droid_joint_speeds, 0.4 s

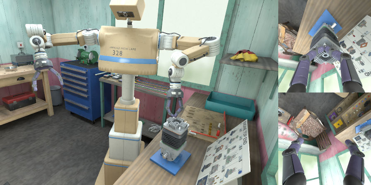R joints 63 70 -46 107 -84 3 15, 404 -372 1212, 30 33 -89, -35 91 22, 120, tips 0 -68 146, 0 68 147. L joints 94 49 -114 120 -68 -23 79, 375 321 1095, 27 6 -96, -19 98 0, 0, tips 0 8 146, 0 -8 146. Torso joints 743. Base. Camera 1174 189 1519, -93 -8 -36, -11 99 6

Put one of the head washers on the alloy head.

[0.00, 0.00, 0.00, 0.00, 0.00, 0.00, 0.00, 0.05, 0.000, 0.000, 0.000, 0.000, 0.000, 0.000, 0.00, 0.00, 0.00, 0.00, 0.00, 0.00, 0.00, 0.88, 0.000, 0.024, 0.004, 0.000, -0.026, 0.005, 0.000, 0.000, 0.000, 0.000]
